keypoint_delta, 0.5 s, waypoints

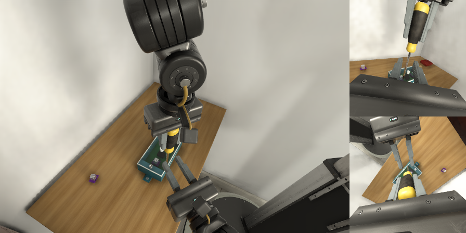R 23 363 254, 0 100 0, -88 0 -47, 29. L 36 431 230, -48 0 88, 88 0 48, 28. Camera 1326, 7 73 68, 100 -10 0

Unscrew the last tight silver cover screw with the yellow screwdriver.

R500499498474501485525501513 L488500525499501500499501500
